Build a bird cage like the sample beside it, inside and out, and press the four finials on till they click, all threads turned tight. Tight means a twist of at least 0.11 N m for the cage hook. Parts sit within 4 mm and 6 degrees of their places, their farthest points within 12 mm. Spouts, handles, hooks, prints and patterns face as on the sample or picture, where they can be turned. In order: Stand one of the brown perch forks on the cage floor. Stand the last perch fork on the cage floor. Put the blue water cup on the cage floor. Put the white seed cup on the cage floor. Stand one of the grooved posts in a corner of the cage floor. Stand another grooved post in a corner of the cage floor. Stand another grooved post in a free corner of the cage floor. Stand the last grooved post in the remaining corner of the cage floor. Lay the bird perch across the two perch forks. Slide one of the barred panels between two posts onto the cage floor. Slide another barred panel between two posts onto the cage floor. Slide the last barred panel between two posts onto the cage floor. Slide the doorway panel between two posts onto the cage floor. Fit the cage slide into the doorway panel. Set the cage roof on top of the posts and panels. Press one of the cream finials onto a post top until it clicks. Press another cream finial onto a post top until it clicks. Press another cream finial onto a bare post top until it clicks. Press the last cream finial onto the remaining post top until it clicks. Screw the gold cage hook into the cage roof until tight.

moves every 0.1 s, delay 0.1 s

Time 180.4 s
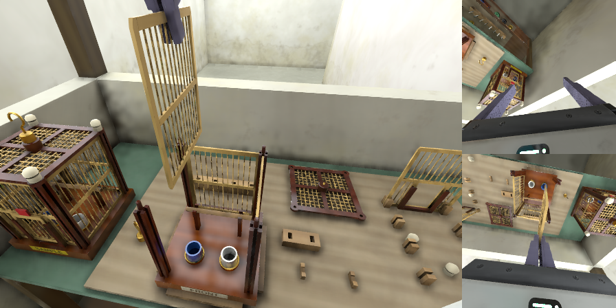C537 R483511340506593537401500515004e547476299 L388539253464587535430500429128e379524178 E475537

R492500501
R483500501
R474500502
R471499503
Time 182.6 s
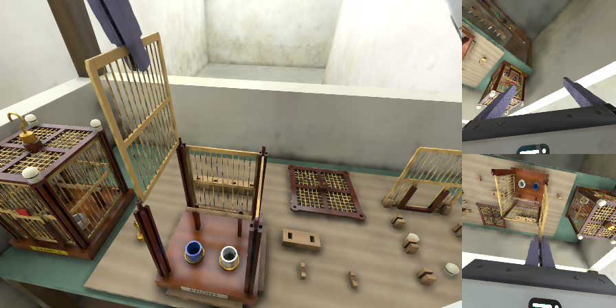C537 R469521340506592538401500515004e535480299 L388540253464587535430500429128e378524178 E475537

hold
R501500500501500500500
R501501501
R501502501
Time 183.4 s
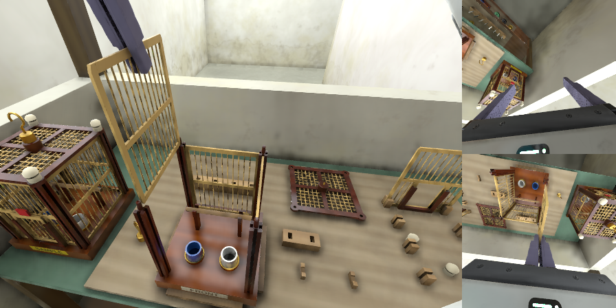C537 R469521340507592539401500517004e535480300 L388540253464587535430500429128e378524178 E475537

R499500499500496500500
R500500499500499500500
R500500498500504500500
R500500498500503500500
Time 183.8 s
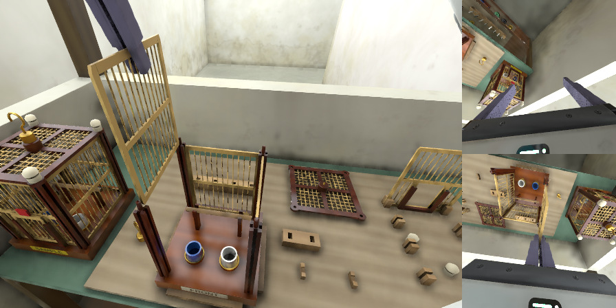C537 R469521340506592539401500515004e536480300 L388539253464587535430500429128e378524178 E475537

R500500499500499500500
R500501500
R500502500500499500500
R500502500
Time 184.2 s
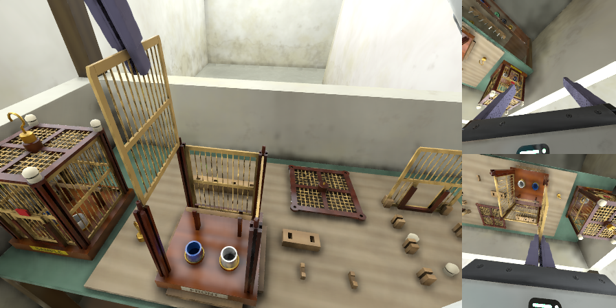C537 R469522340506592539401500515004e536480300 L388539253464587535430500429128e378524178 E475537

R500502500
R500501501499502500500
R501501502
R500501503499498500500
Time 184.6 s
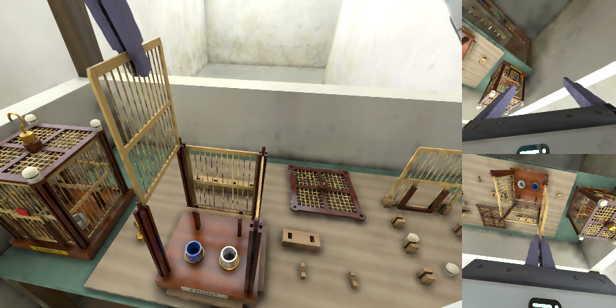C537 R469522340507592538401500517004e535481300 L388539253464587535430500429128e378524178 E475537

R500501503499495500500
R500501503499499500500
R501501502500503500500
hold
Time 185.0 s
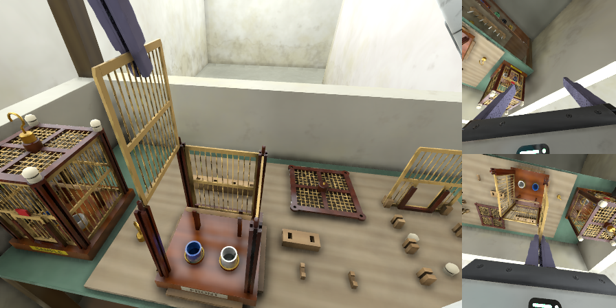C537 R469523341506593537401500515004e536482301 L388539253464587535430500429128e378524178 E475537

R500499500500501500500
hold
R500500500
hold
hold
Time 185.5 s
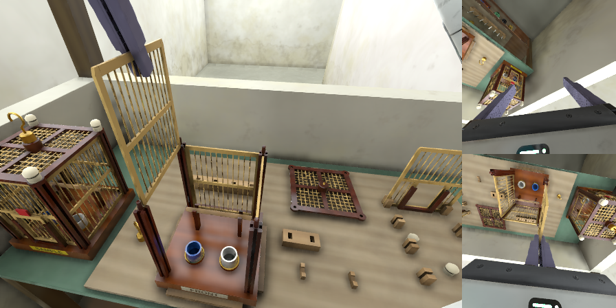C537 R469523341506593537401500516004e535482301 L388540253464587535430500429128e378524178 E475537

R500501500500501500507
R500503500500502500500
R500504500499499500500
R500503500499496500500
R500503500500499500500
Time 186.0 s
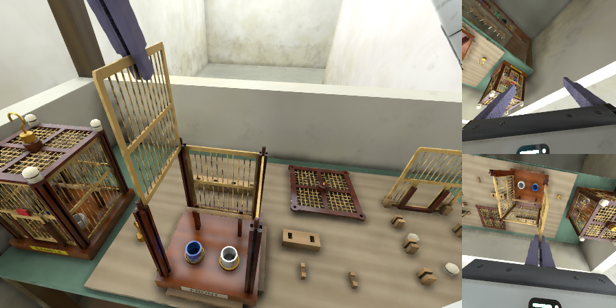C537 R469524341506593537401500515004e535482301 L388540253464587535430500429128e379524178 E475537

R501504499500503500500
R500505499500502500500
R500508500500499500500e504499500
R500514501
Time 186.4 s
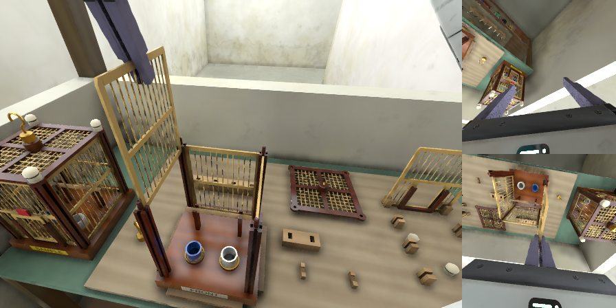C537 R469526341506593537401500516004e536482302 L388540253464587535430500429128e379524178 E475537

R500520500
R500529500
R500536500
R500540500e505508510
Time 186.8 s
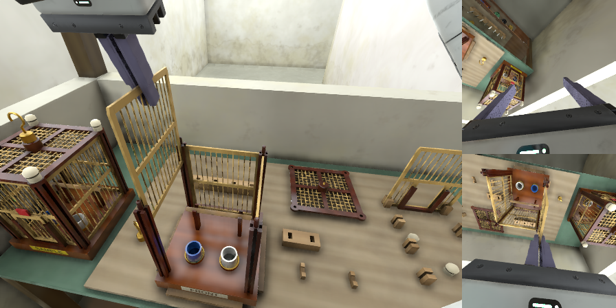C537 R469537341506593537401500516004e538484305 L388539253464587535430500429128e379524178 E475537

R500541500e503508509
R500541499e502511510
R500542499e500512510
R500542500500501500500
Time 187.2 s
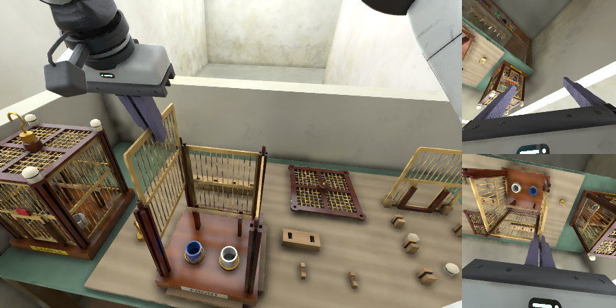C537 R469556341506593537401500516004e540488309 L388539253464587535430500429128e378524178 E475537

R500541500
R500536500
R500531500
R500524499e497507504
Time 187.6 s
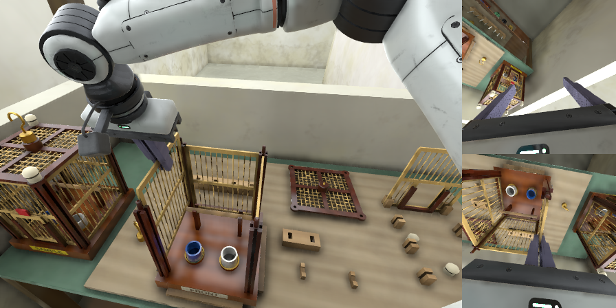C537 R469571341507593537401500517004e538494313 L388539253464587535430500429128e379524178 E475537

R500518499e498504502
R500513500e498504502
R500511500
R500507500
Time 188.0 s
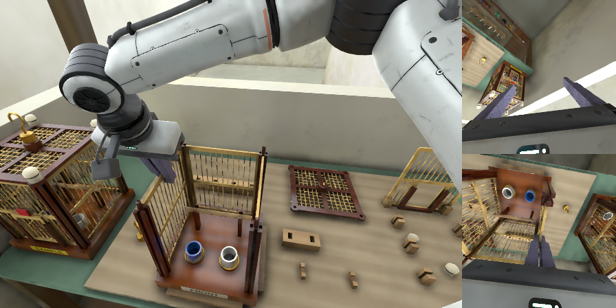C537 R469581341506593537401500517004e537497315 L388540253464587535430500429128e378524178 E475537

hold
hold
R500501499500500500524
hold
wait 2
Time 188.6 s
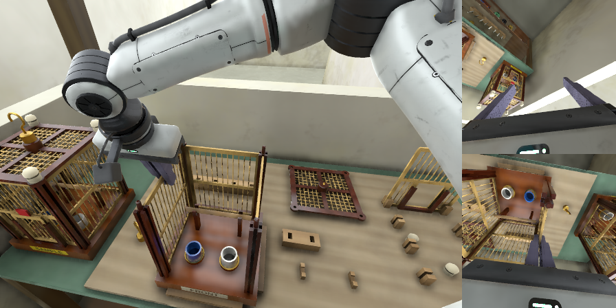C537 R469582341506593537401500517004e537498315 L388540253464587535430500429128e378524178 E475537

hold
hold
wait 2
R500490501
R501479501
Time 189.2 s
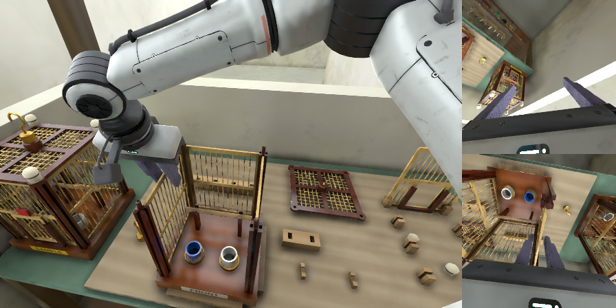C537 R469582341506593537401500517028e537498315 L388540253464587535430500429128e378524178 E475537

R504469500499499500500
R510463500499496500500e517484495
R524465500499492499500e532483497
R537472500498489498514e546488500
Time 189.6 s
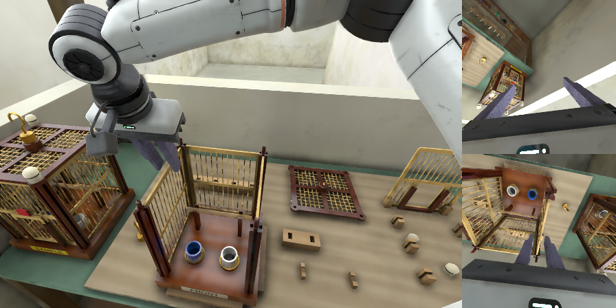C537 R471570341505593536401500514028e542493314 L388540253464587535430500429128e379524178 E475537

R547482502497488498500e554495502
R551490504497487498500e558501502
R551497506497487498500e558507501
R552501507498488498500
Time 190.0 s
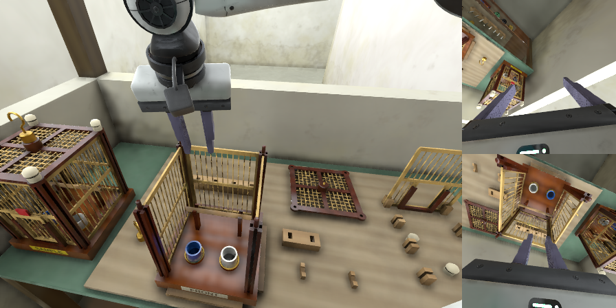C537 R490560342500594534400502495042e565490314 L388539253464587535430500429128e378524178 E475537

R551503508498488498500
R549502508497488497500
R543501507498490497500
R535500506499492498500e532513490
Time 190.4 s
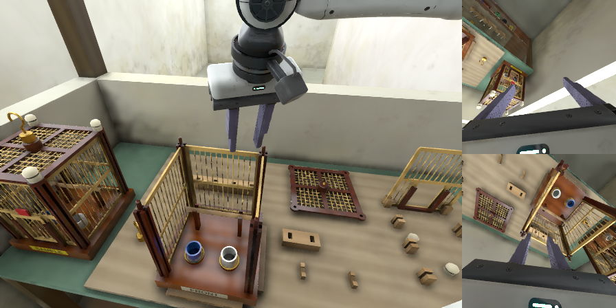C537 R513561345496595530403504475042e590498313 L388539253464587535430500429128e378524178 E475537

R525500504499495498500
R516500503499497499500
hold
R502500500
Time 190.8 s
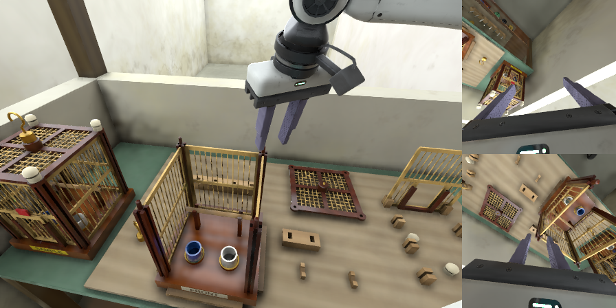C537 R525561347495596528406505466042e601503310 L388539253464587535430500429128e378524178 E475537

hold
R500500500
hold
B500500505
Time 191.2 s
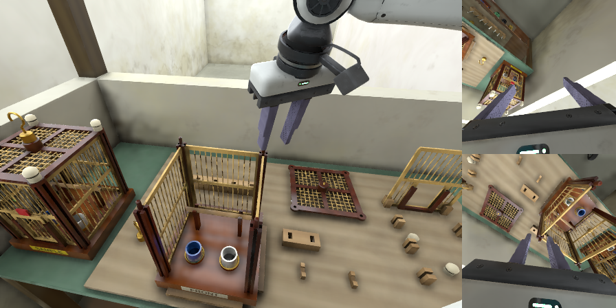C537 R526561347495596528406505466042e601503309 L388539253464587535430500429128e378524178 E475537

B500500514
B500500524
R499500500 B500500534
R499500500 L499500499 B500500543
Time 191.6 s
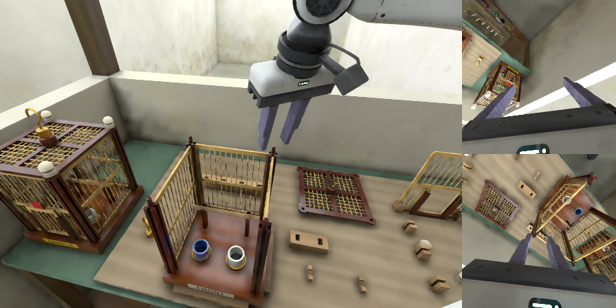C537 R525561347495596528406505466042e602503308 L388539253464587535430500429128e378524180 E475537

R499500500 B500500551
L500500499 B500500558
B500500564
R499500500 B500500570
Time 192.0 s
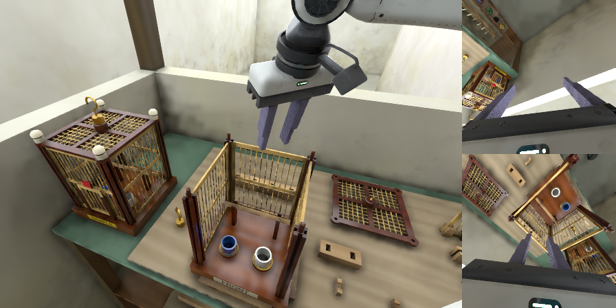C537 R525561347495596528406505466042e603503307 L387539253464587535430500429128e378524181 E475537

R499500500500499500500 B500500574
L499500499 B500500576
B500500577
B500500578
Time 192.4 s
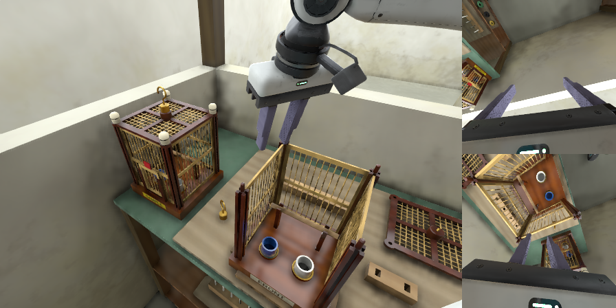C537 R525561348495596528406505466042e603503307 L387539253464587535430500429128e377525182 E475537

B500500577
B500500574
B500500570
B500500565
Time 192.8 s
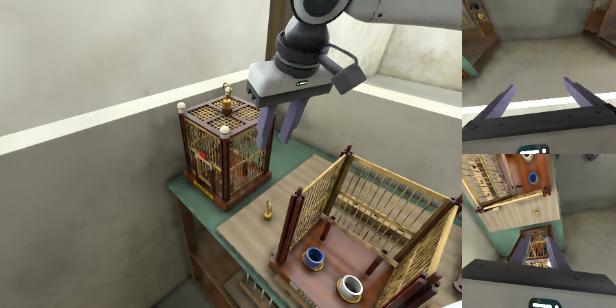C537 R525561348495596528406506466042e601503310 L387539253464587535430500429128e379525178 E475537

B500500559
B500500552
R501500500 L501500501 B500500545
B500500536
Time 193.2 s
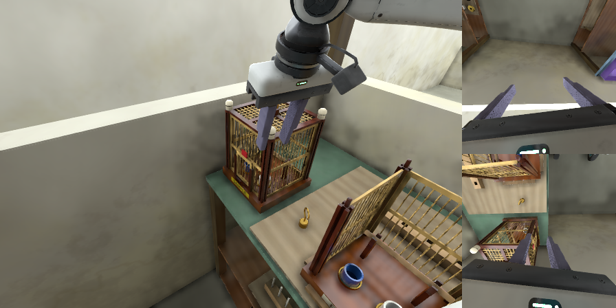C537 R525561348495596528406506466042e602503308 L387539253464587535430500429128e378525180 E475537

R501500500 B500500526
B500500516
R501500500500501500500 L500500501 B499500507
B492500501
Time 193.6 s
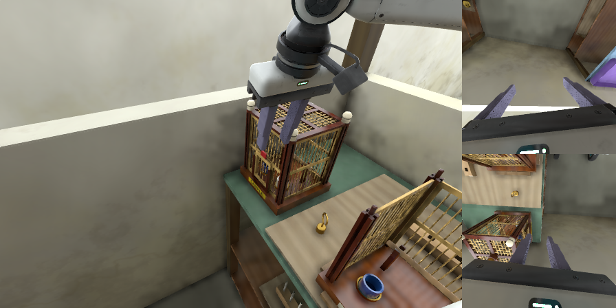C537 R525561347495596528406506466042e601503310 L388539253464587535430500429128e379524178 E475537

B479500500
B470500500
B471500500
B483500500
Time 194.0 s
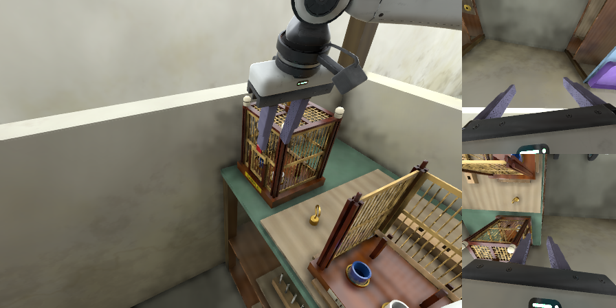C537 R525561348496596528406506466042e600503312 L387539253464587535430500429128e378524180 E475537

B496500497
B502500489
B502500479
R502499499 L502499500 B501500469
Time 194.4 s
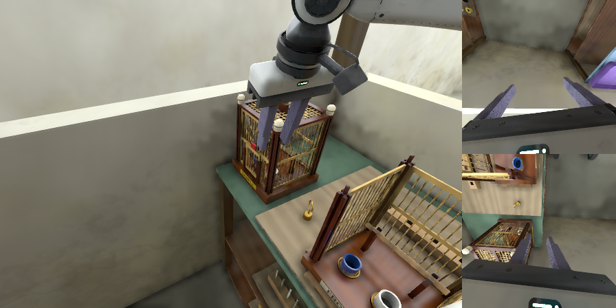C537 R525561347496596528406506466042e601503309 L388539253464587535430500429128e379524178 E475537

R502499499 B500500459
B500500451
B500500444
R501500499 L500500500 B499500437
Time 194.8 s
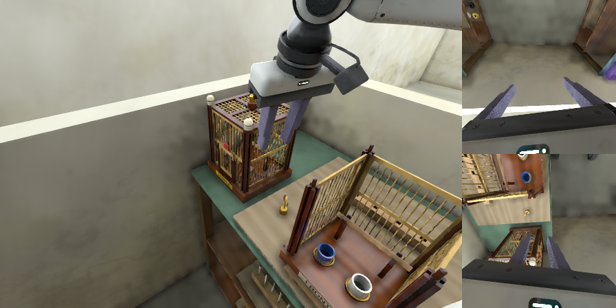C537 R526561347496596528406506466042e599503311 L388539254464587535430500429128e379524175 E475537

B499500432
R501500500 B500500428
L500500501 B500500425
B500500423
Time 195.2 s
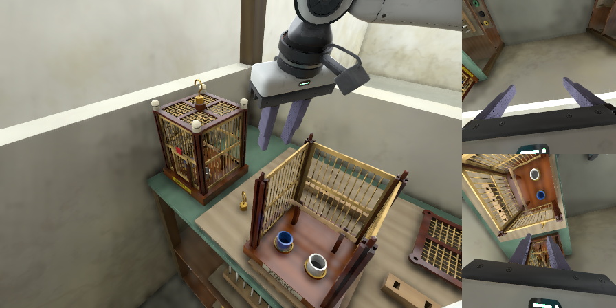C537 R526561347495596528406505466042e599503312 L388539254464587535430500429128e380524174 E475537

B500500422
B500500423
B500500425
B500500429
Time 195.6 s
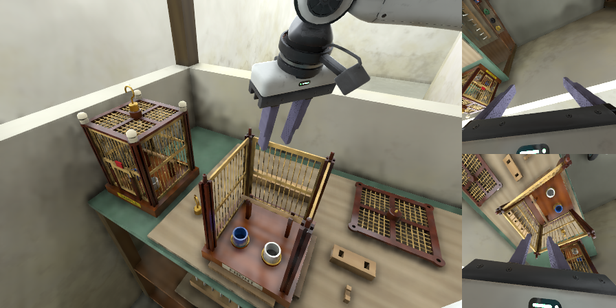C537 R526561347495596528406505466042e599503312 L388539254464587535430500429128e380524175 E475537

B500500434
B500500440
L500500499 B500500447
B500500455
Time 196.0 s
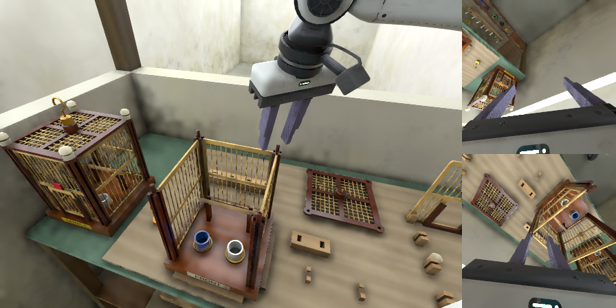C537 R526561347495596528406505466042e599503311 L388539254464587535430500429128e379524176 E475537

B500500463
R499500500 B500500472
B500500482
R498500500 L499500498 B500500492
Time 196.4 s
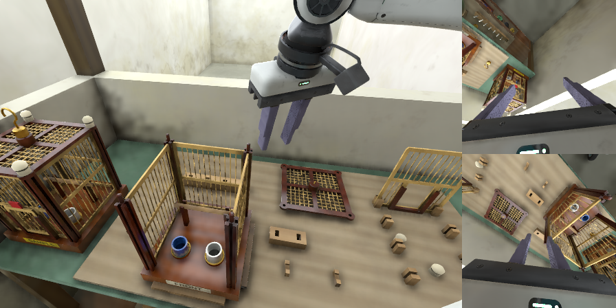C537 R526561347495596528406505466042e601503310 L388539254464587535430500429128e379524177 E475537

hold
hold
hold
R501500500
hold
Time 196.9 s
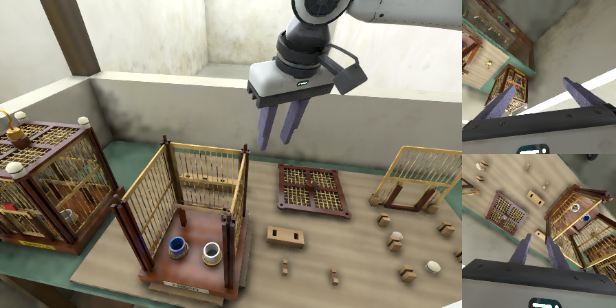C537 R525561347496596528406506466042e601503310 L387539253464587535430500429128e378524178 E475537

hold
R506501502500498500500
R514502506499496500500
R523504509499494499500
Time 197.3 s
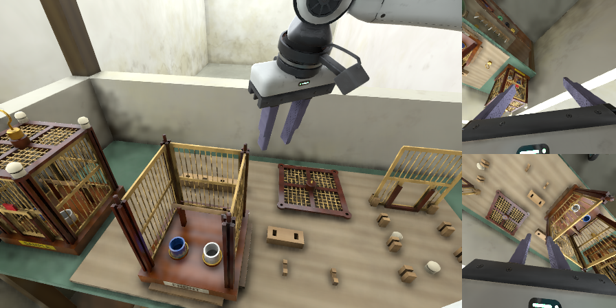C537 R527561348495596528406506465042e602504309 L388539253464587535430500429128e379524178 E475537

R531505511499492499500
R538506514498490498500
R543506517498489498500
R546506518498488498500e523521485
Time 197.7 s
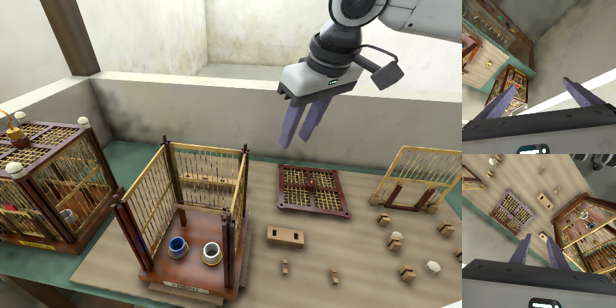C537 R540563353494597525411506454042e612512306 L387539253464587535430500429128e378524178 E475537

R547507517498487498500e519520486
R546507517498487498500e515518488
R547507517498487498500e512514489
R547506517498487498500e509513492
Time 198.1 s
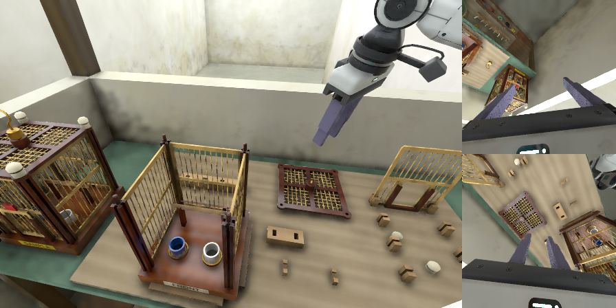C537 R560566361491598520422506438042e621522300 L387539253464587535430500429128e378524178 E475537

R547507517498488497500e506511495
R547508517498488497500e504507496
R547507516498487497500
R547506514498487498500
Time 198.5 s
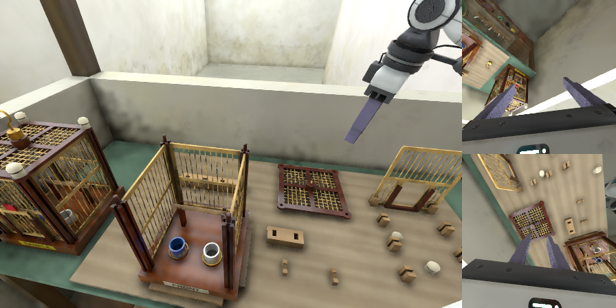C537 R582570368490598514436505423042e624527297 L387539253464587535430500429128e378524178 E475537

R548507512499487498500
R549506509499487497500
R550505506498487497500
R550505503498487497500
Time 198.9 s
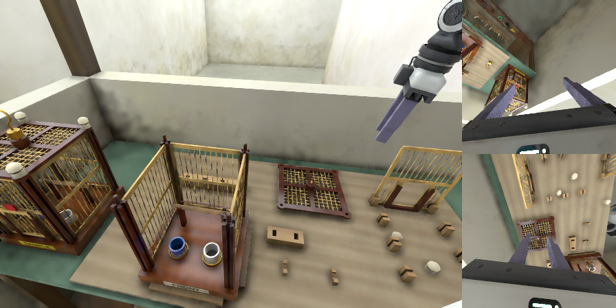C537 R603573373490599509453503412042e624528297 L387539253464587535430500429128e378524178 E475537

R550505500499487497500
R549504497498488497500e496494503
R547503495498488498500e494492505
R541502495499490498500e494493506
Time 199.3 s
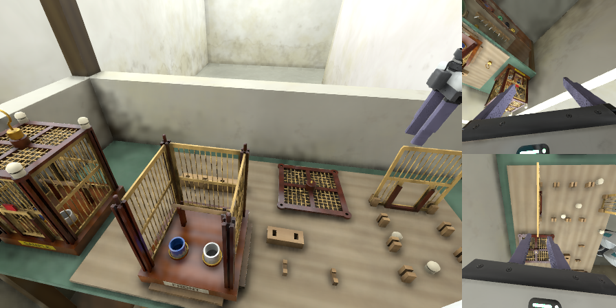C537 R626575373491600504471501404042e622526298 L387539253464587535430500429128e378524178 E475537

R534502496499493498500
R525501498500496498500
R516501499
R508500500
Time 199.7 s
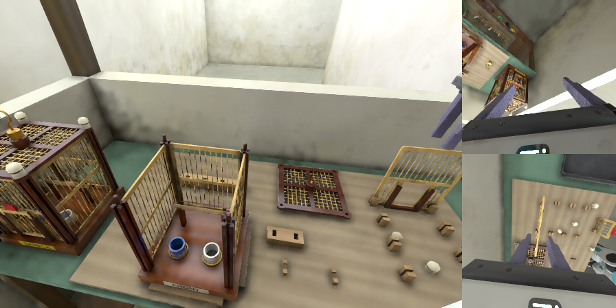C537 R641576371492600501482500402042e619524302 L387540253464587535430500429128e378524178 E475537

hold
hold
hold
hold
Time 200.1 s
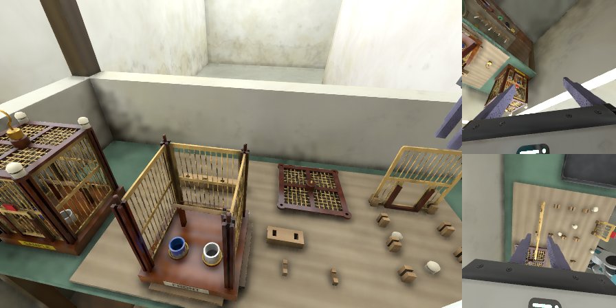C537 R643576371493600502482500402042e619523302 L387540253464587535430500429128e378524178 E475537

R501507500
R501514500
R500521500
R500524500500499500500
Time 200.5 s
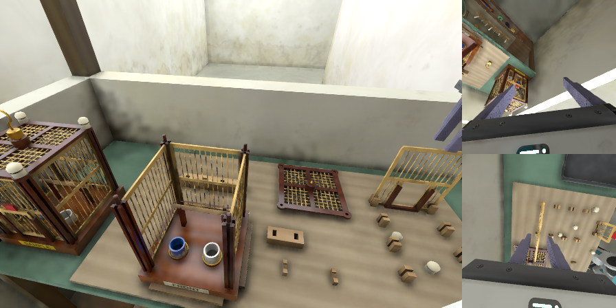C537 R644579371493600501482500402042e620525302 L387540253464587535430500429128e379524178 E475537

R500522500
R500518500500500500500
R500513500
R500509500
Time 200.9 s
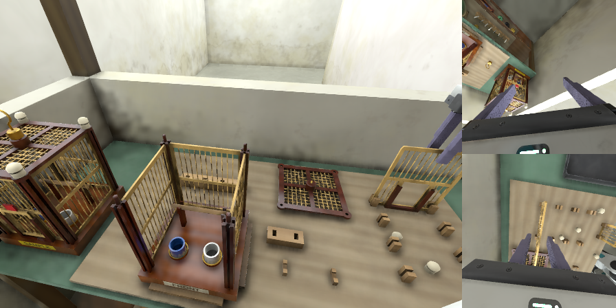C537 R643589371493600501482500402042e621529300 L387539253464587535430500429128e378524178 E475537

R500505500
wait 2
R500499500500500500460
R500499500500500500460
R500500500500500500460
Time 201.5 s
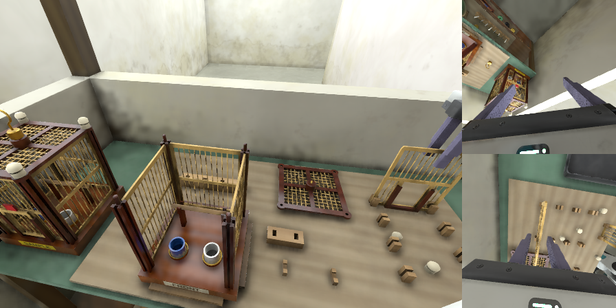C537 R643591371493600501482500402042e622530300 L387540253464587535430500429128e378524178 E475537

hold
R500500500500500500477
hold
hold
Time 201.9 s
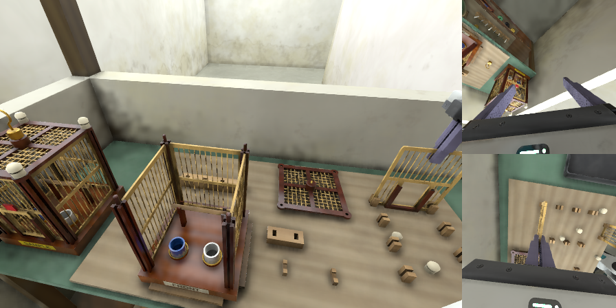C537 R643591371493600501482500402003e622530300 L387539253464587535430500429128e378524178 E475537

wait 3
R500491500
R499480500
R492470501
R484465501
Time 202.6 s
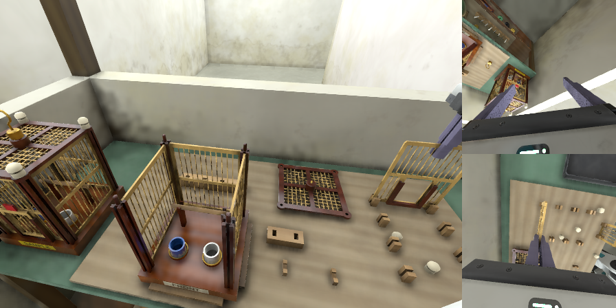C537 R643585371493600501482500402003e621528300 L387539253464587535430500429128e378524178 E475537

R471467500
R460471500
R455473500
R453473500
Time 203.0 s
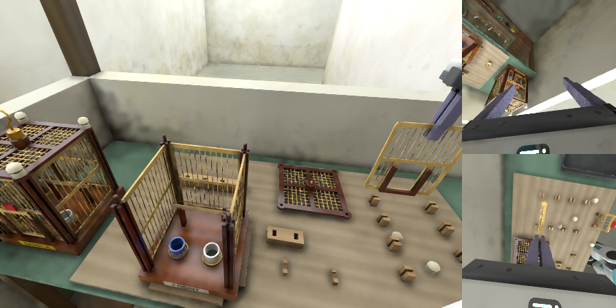C537 R629571371494600502482500402003e622526299 L387539253464587535430500429128e378524178 E475537

R454473500e494487504
R454473499
R454473497
R454473495
